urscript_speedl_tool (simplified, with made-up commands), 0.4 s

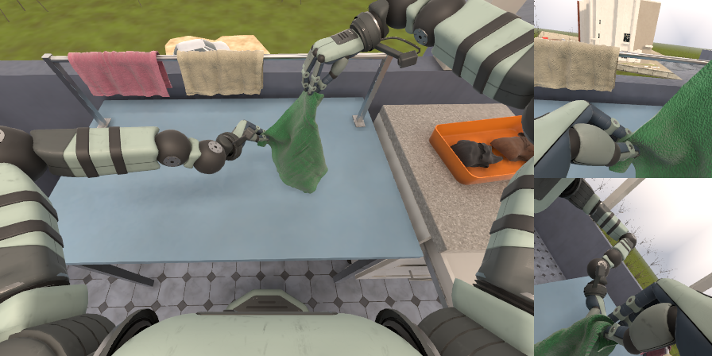R 95 293 407, -36 93 -10, -89 -37 -27, 2, tips 13 29 105, 18 43 106, 2 44 108, -10 39 103. L -5 453 422, 78 57 25, 30 1 -95, 0, tips 12 -35 105, 18 -43 106, 3 -42 106, -11 -39 102. Base. Head 0 57. Camera 1475, 0 84 54, 100 0 0

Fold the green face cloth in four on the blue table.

right: speedl(in_tool([-0.052, -0.038, 0.033, -0.05, -0.13, 0.18]), a=5)
right: rq_move(255)
right: set_thumb([0.000, 0.000, 0.000])
right: set_index([0.000, 0.000, 0.000])
right: set_middle([0.000, 0.000, 0.000])
right: set_ring([0.000, 0.000, 0.000])
left: speedl(in_tool([-0.013, -0.058, -0.068, -0.13, -0.44, 0.12]), a=5)
left: rq_move(255)
left: set_thumb([0.000, 0.000, 0.000])
left: set_index([0.000, 0.000, 0.000])
left: set_middle([0.000, 0.000, 0.000])
left: set_ring([0.000, 0.000, 0.000])
set_base([0.000, 0.000, 0.000])
set_head([0.00, 0.00])
